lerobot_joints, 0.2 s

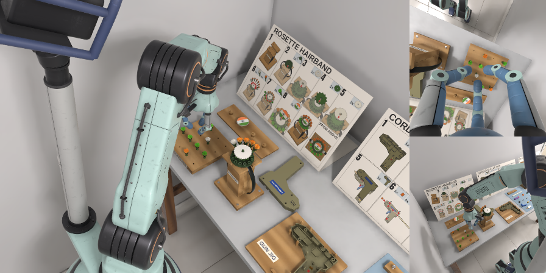R joints -36 18 105 2 57 -48, 324 278 985, -17 2 -98, 13 99 0, 26, tips 0 -21 146, 18 10 146, -18 11 146. Torso joints 261. Base. Camera -145 -451 1959, 36 53 -76, 83 -56 0
{"j1.pos": -36.0, "j2.pos": 18.2, "j3.pos": 105.2, "j4.pos": 2.3, "j5.pos": 57.0, "j6.pos": -47.8, "grip.pos": 18, "thumb_x.pos": 0.0, "thumb_y.pos": -20.9, "thumb_z.pos": 146.3, "index_x.pos": 18.4, "index_y.pos": 10.1, "index_z.pos": 146.3, "middle_x.pos": -18.2, "middle_y.pos": 10.7, "middle_z.pos": 146.2, "t1.pos": 260.6, "forward.pos": 0.0, "left.pos": 0.0, "turn_left.pos": 0.0}

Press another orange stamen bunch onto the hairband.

{"j1.pos": -41.3, "j2.pos": 20.2, "j3.pos": 110.7, "j4.pos": -3.0, "j5.pos": 45.6, "j6.pos": -38.1, "grip.pos": 18, "thumb_x.pos": 0.0, "thumb_y.pos": -21.1, "thumb_z.pos": 146.3, "index_x.pos": 18.7, "index_y.pos": 10.2, "index_z.pos": 146.4, "middle_x.pos": -18.3, "middle_y.pos": 10.8, "middle_z.pos": 146.3, "t1.pos": 260.6, "forward.pos": 0.0, "left.pos": 0.0, "turn_left.pos": 0.0}
